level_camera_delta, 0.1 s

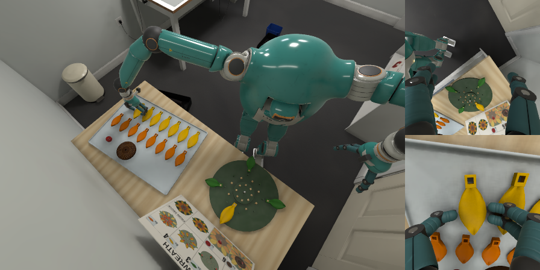R -425 922 599, -1 100 0, 92 1 -39, 49, tips 0 -34 131, 12 33 132, -12 33 131. L 476 652 173, 1 100 0, 13 0 -99, 126, tips 0 75 145, 12 -74 147, -12 -74 147. Base. Camera 1711, -4 90 43, 100 5 0

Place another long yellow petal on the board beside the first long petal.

R500504500500500500501t500500500i500500500m500500500 L500500500
